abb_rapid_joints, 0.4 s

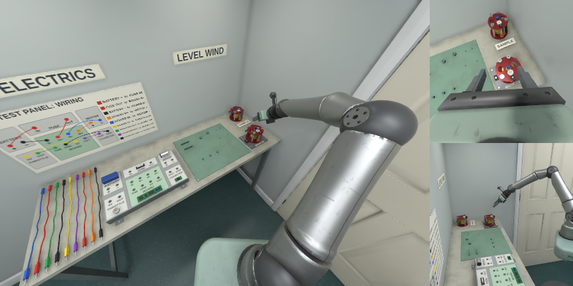R joints 41 37 39 94 0 17 -33, 718 -88 222, 67 20 -72, 28 -96 0, 70. Torso joints 530. Head 2 45. Camera 13 153 719, 70 3 -71, 4 -100 0
MoveAbsJ [41.3,36.8,38.8,94.1,0.2,16.6,-33.2], vmax, fine, tool0;
g_MoveTo 69.9;
Set_torso [529.8];
Set_head [2.2,45.4];

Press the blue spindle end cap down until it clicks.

Stop;
